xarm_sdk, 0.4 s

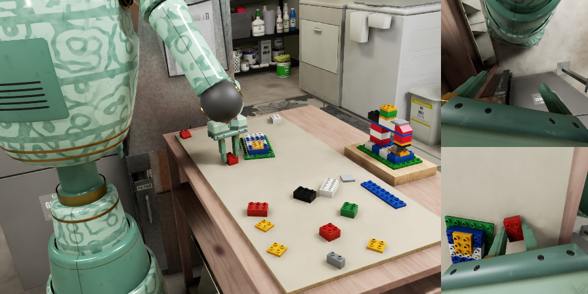R 215 -379 781, 0 -1 -100, -52 85 -1, 30. L 244 32 789, 0 0 -100, 0 100 0, 110. Base. Camera -903 -473 1321, 91 10 -41, 7 -99 -8
right.set_servo_cartesian([214.5, -378.6, 781.1, -179.7, -0.4, -148.4])
right.set_gripper_position(236)
left.set_servo_cartesian([244.4, 32.3, 788.7, 180.0, 0.0, -180.0])
left.set_gripper_position(850)
base.move(0.0, 0.0, 0.0)

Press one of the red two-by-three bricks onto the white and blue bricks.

right.set_servo_cartesian([219.0, -381.3, 800.7, -179.7, -0.4, -150.9])
right.set_gripper_position(158)
left.set_servo_cartesian([244.4, 32.2, 788.7, 180.0, 0.0, -180.0])
base.move(-0.1, 0.1, 0.0)
